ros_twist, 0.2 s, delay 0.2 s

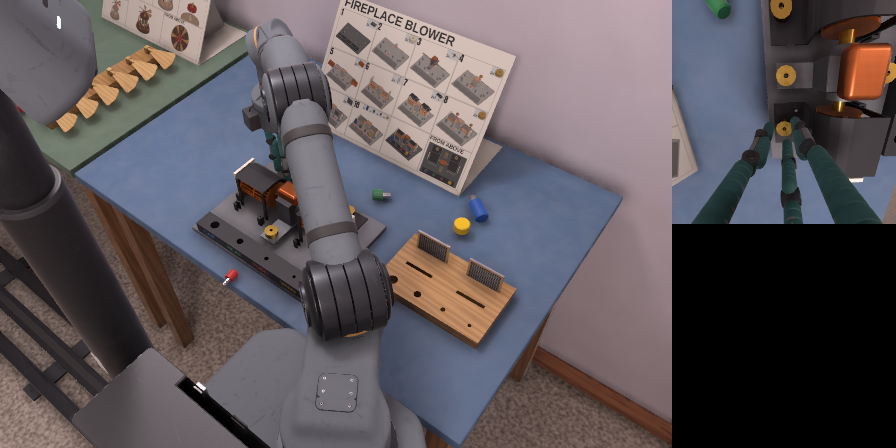R 482 480 54, -1 0 -100, -75 -66 0, 31. Base. Camera -145 -198 940, 49 43 -76, 63 -78 -3

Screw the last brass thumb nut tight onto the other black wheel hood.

twist: {linear: {x: -0.002, y: 0.002, z: -0.025}, angular: {x: 0.02, y: 0.04, z: 1.59}}
gripper: {position: 0.030}
cmd_vel: {linear: {x: 0.000, y: 0.000}, angular: {z: 0.00}}
